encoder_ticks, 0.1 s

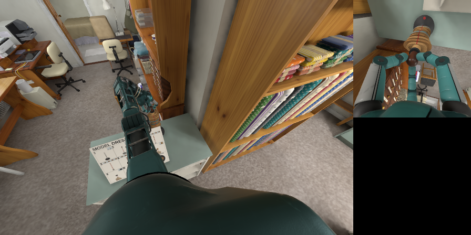R joints -2 62 40 -50 -112 -69, 654 -92 1104, 13 -23 -97, 50 85 -13, 23, tips 0 -20 152, 17 10 152, -18 10 151. Torso joints 794. Base. Head -24 52. Camera 97 -31 1682, 56 -25 -79, -41 -91 0
2026,2752,2500,1475,775,1262,23,0,-20,152,17,10,152,-18,10,151,794,0,0,2048,1773,2641

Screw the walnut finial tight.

2026,2768,2468,1481,768,1290,22,0,-21,152,17,10,153,-19,10,151,794,0,0,2048,1773,2641
